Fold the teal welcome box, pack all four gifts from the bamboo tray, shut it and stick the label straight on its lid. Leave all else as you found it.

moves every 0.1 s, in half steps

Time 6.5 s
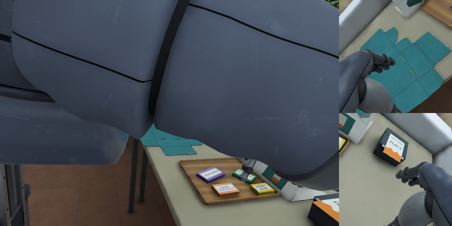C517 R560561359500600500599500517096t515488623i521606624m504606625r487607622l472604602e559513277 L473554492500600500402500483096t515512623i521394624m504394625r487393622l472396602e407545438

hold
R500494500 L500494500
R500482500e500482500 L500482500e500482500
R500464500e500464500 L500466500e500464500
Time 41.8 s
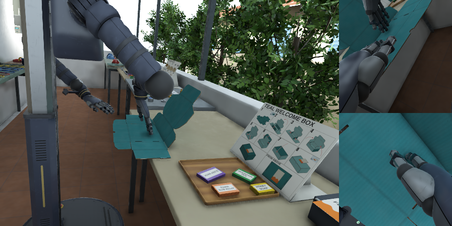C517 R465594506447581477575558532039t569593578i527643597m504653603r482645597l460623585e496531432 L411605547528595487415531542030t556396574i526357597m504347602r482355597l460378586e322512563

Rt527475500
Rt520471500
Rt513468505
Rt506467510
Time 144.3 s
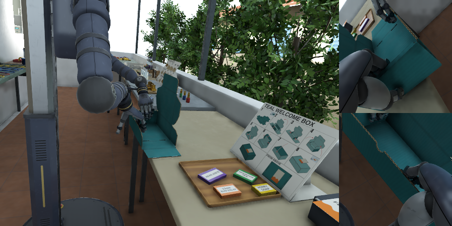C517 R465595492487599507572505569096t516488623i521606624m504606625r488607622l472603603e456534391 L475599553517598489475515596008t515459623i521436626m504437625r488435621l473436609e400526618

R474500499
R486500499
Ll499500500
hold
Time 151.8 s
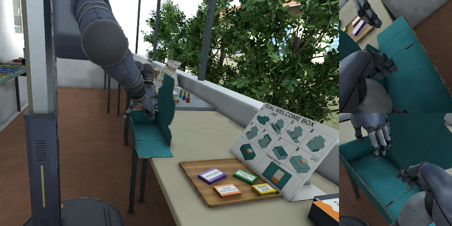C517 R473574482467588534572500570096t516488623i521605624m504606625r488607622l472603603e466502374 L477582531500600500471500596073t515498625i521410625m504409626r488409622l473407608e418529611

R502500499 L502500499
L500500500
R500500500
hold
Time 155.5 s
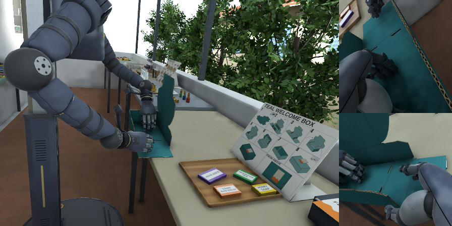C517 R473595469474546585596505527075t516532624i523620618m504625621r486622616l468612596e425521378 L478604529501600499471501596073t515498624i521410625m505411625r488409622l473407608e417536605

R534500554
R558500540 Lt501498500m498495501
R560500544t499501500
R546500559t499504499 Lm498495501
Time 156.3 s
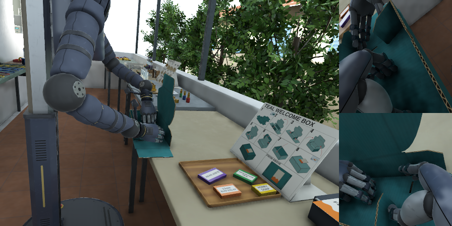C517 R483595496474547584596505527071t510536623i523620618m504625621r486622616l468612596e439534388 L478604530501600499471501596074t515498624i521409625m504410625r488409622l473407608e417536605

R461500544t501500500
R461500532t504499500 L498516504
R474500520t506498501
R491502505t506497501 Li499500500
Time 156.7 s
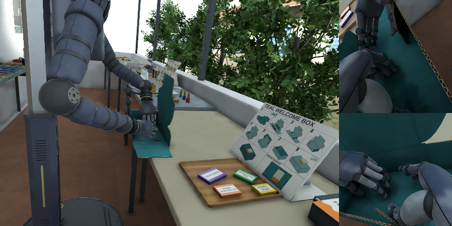C517 R476595503474547584596505527070t513537622i523620618m504625621r486622616l468612596e434538391 L478603530501600499471501596073t515497625i522409625m505409625r488409622l473407608e417536605

R517502478t505498501
R543502450
R554502429500504500500t500499500
R552500422500506500500t498499500 Lm498495501
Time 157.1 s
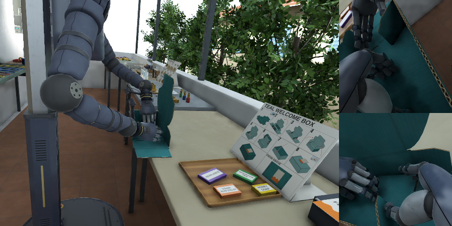C517 R482595494475547584596505526071t518536623i523620618m504625621r486622616l468612596e437533387 L478603530501600499471501596073t515497625i521409625m505409625r488409622l473407608e417536605

R543502415500508500500t499499500e487468470
R542502413500510500500e482472473 Lt501498500
R547500426501506502500e504474479
R559500447501500502500e536480486
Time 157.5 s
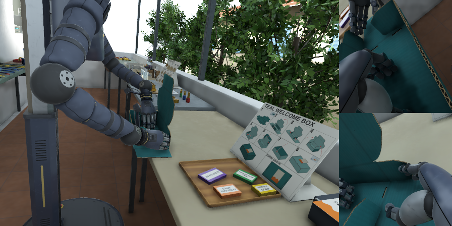C517 R490595478479547586598505521072t517535623i523620618m504625621r486622616l468612596e436527381 L478603530501600499471501596073t515497625i521409625m504409625r488409622l473407608e417536605

R561500485500492500500e559492498 Lm498495501
R546502524500488500500 Lt502499500
R510500545 Lm497495501
R472500547
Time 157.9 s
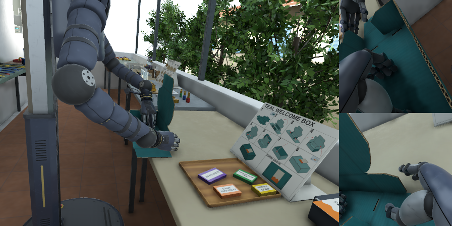C517 R500595478474547585596505527072t517535623i523620618m504625621r486622616l468612596e447527382 L478603530501600499471501596074t515497624i521409625m504409625r488409622l473407608e417536605

R441500530
R429502509
R429502513i500504497
R435502535500498500500i500506496
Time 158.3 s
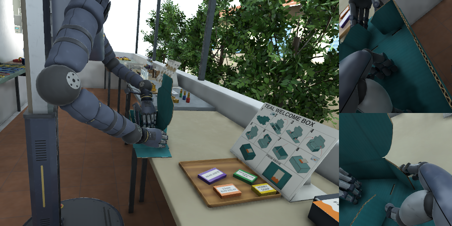C517 R486595483475547585596505526073t517535623i523621617m504625621r486622616l468612596e437529382 L478603530501600499471501596074t515497624i521409625m503408625r488409622l473407608e417536605

R454500557i500506496 Lm499496502
R473500569i501506496
R494500570i502504497 Lt501498500m499497502
R510500566t498501500i503500500
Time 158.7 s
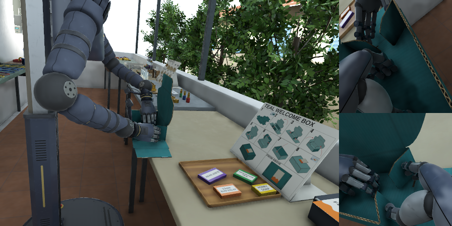C517 R479595496474547585596504527076t516535623i522628612m504625621r486622616l468612596e435534388 L478603530501600499471501596074t515498624i521409625m504408625r488409622l473407608e417536605

R523500556t496500500i503497502
R529500546t495500499i501499500
R521502527498500501500t495501499i501502498
R508502507t498500500i501503498 Lt501497501
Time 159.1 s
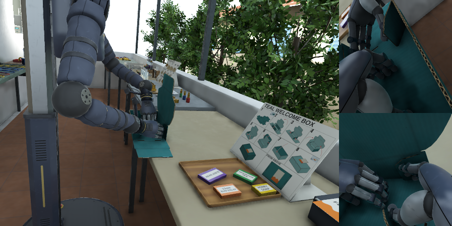C517 R483595505474547584596505527071t511536622i524622616m504623622r486622616l468612596e442539393 L478603530501600499471502596074t516497624i521409625m503408626r488409622l473407608e416536605

R497502474t501500500m501503499 Lm500497501
R491502445t503499501m501505498
R490502427t505498501i501502499m500502499
R493500423t505498501m499500500 Lt500498500m500498501
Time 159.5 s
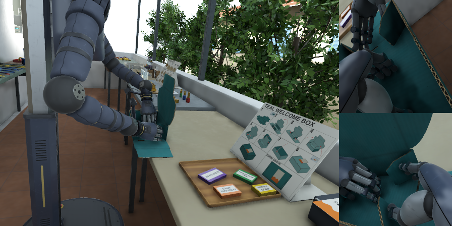C517 R481595496474547584596505527074t513536623i525624615m505627620r486622616l468612596e438534388 L478603530501600499471501596074t516497625i521409625m503408625r488409622l473407608e417536605

R500500424m499498501
R510502425e480464470 Lm501498501
R516502424
R516502424 Lt499498500m501499501
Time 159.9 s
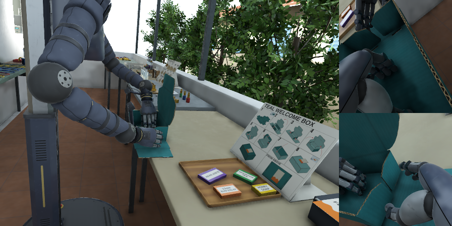C517 R482595479474547584596505527075t517535623i526625615m504625621r486622616l468612596e434526381 L478603530501600499470501595074t516497624i521409625m504408625r488409622l473407608e417536605

R510500450
hold
hold
R501502502
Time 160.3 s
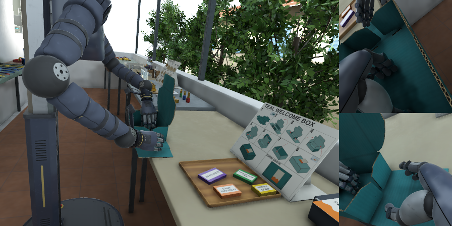C517 R483595473474547584596505527075t517535623i526625615m504625621r486622616l468612596e433523379 L479603530501600499470501595074t516497624i521409625m504408625r488409622l473407608e417536605

R499502498499500498500 Lm501499501
R477512488494498482500 Lt498498501
R449524476489496465500 Lm501500501
R433530467484496456500
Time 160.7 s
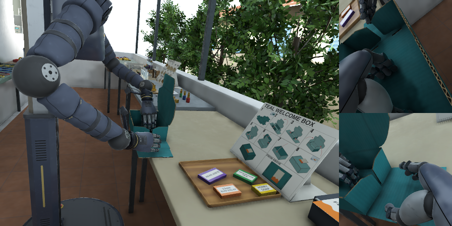C517 R478598470479554582596494529075t517535623i526625615m504625621r486622616l468612596e424524380 L479603530501600499470501595074t516498625i521409625m504409625r488409622l473407608e417536605

R431530464482496453500 Lt498499500i500501500
R432532466482496453500 Lt499495500i500503500m500502500
R433534467483496454500 Lt500489500i500506500m500504500
R439534471483496454500e407508568 Lt500484500i500508500m500505500
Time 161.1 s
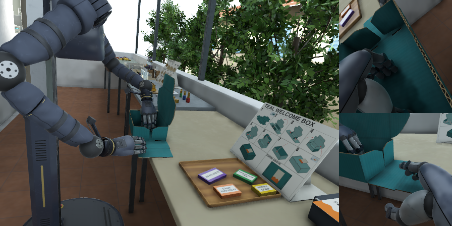C517 R464605462498568573587466534075t517535623i526625615m504625621r486622616l468612596e400525390 L478603530501600500470500595073t516497625i521411625m504409625r488409622l473407608e417536605

R448538475485498453500 Lt500487500i500505500m500504500
R461544485485504453500 Lt500491500i500502500m500503500
R476548495487508454500 Lt500494500i500500501
R486550499489510453500e491546572 Lt500496500i500499501m500501501
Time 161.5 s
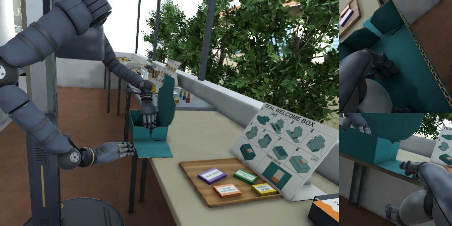C517 R456614458525572565572441537075t517535623i526625615m504625621r486622616l468612596e387530407 L478603530500600500470500595069t515495625i520413625m504410625r488409622l473407608e417536605

R492554502490510455500e516550555 Lt500498500
R501558506492512458500e540558549 Lt500499500i501498500m500499500
R514560513495514464500
R529550518498510473500 Lt499500500
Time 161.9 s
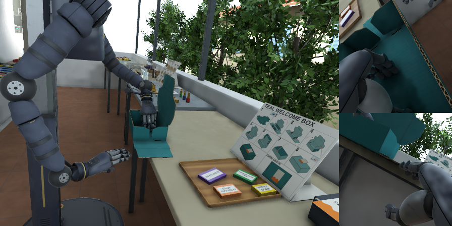C517 R456624458549564559555425535075t517535623i526625615m504625621r486622616l468612596e394542420 L478603530501600499470501595068t515495624i520413626m504411625r488409622l473407608e417536605

R540534521500506484500 Li500497500
R548514516500504493500
R549498513502500499500
R542480505503492501500 Lt500501500
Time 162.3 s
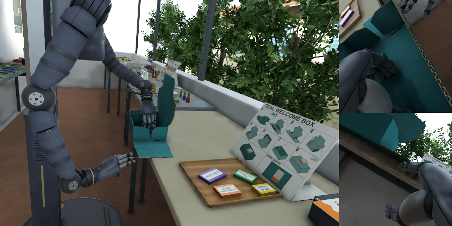C517 R466629462559557557548419533075t517535623i526625615m504625621r486622616l468612596e403549425 L478603530500600499470501595069t515495624i520413626m504410625r488409622l473407608e417536605

R531466498505482501500
R520456491509474504500
R515450489510468506500m501501499
R513452490510460506500
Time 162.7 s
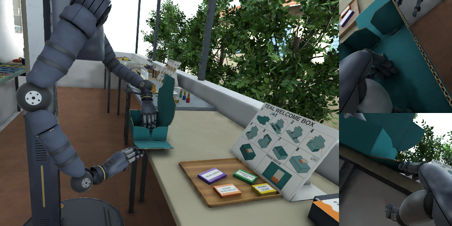C517 R471620462546555569544418536074t517535623i526623616m504625621r486622616l468612596e404546415 L478603530500600499470501596069t515496624i520413626m504410625r488409622l473407608e417536605

R513456495509454508500
R513460495509452511500
R514460496510452513500
R514456504508454514500m499500501
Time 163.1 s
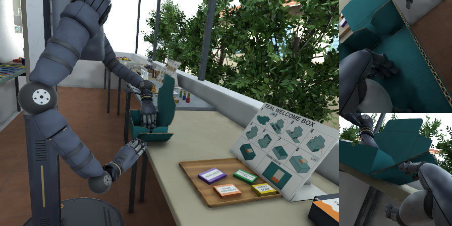C517 R472611461516553583536418545074t517535623i525622616m505626621r486622616l468612596e416543401 L478603530500600499470501596069t515496624i520413626m504410625r488409622l473407608e417536605

R513452515505454513500
R511446526504458514500
R510444533502464515500m500499500
R507462524500478512500
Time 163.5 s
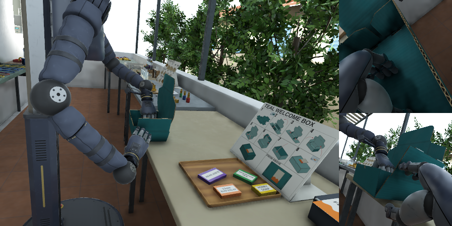C517 R473600466484551585530421553074t517535623i525623616m504625622r486622616l468612596e429539393 L478603530500600499470501596069t515496624i520414626m504410625r488409622l473407608e417536605

Ri501501499
R501500502500498500500i502500500
hold
R502500503i502500500
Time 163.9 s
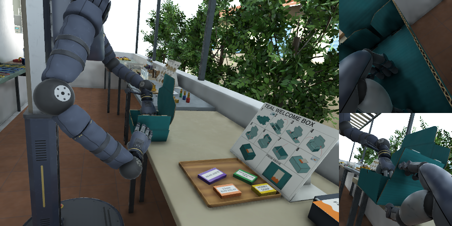C517 R473598467480550584529421554074t517535623i526624615m504625621r486622616l468612596e430538392 L478603530500600499470501596069t515496624i520414626m504410625r488409622l473407608e417536605

R506494522507512489500
R512488544515524478500e457526537
R513486555518528471500i501500499
R515486558517528469500i501500500
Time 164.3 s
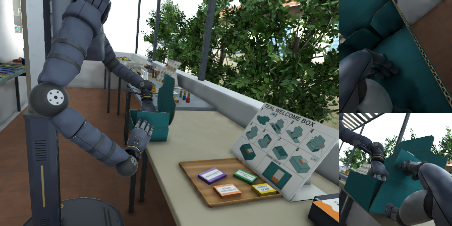C517 R476596475498544590524413543074t517535623i528623616m504625621r486622616l468612596e424543399 L478603530500600499470501596069t515496624i520414626m504410625r488409622l473407608e417536605

R515486558512526470500i502500500
R515488558507522473500
R513492546491506480500
R512496532471488489500i501500500
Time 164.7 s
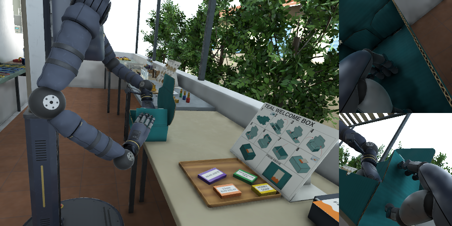C517 R479593485518537591513407535074t517535623i530623616m504625621r486622616l468612596e418547407 L478603530500600499470501596069t515496624i520414626m504410625r488409622l473407608e417536605

R508498521460480495500
R508500518458480499500
R506500518458482499500
R505502516457482497500
